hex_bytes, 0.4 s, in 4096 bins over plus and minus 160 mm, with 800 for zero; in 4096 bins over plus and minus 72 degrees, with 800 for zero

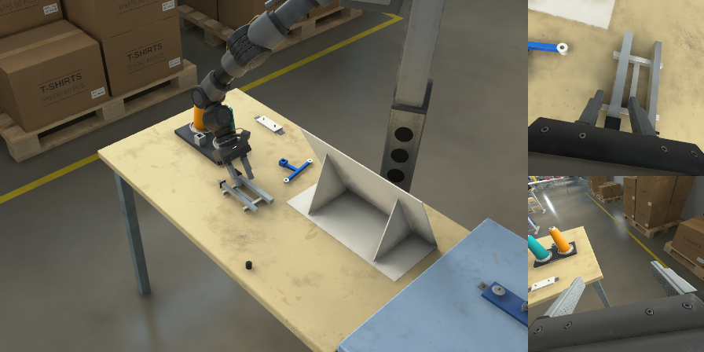R 48 960 2150, -84 42 -34, -42 -10 90, 110. L -55 1185 1405, 39 81 -44, -74 0 -67, 42. Camera 1211, 0 64 77, 100 -1 0

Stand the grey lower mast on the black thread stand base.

8008008008008008000007FC80280B800800800FB8
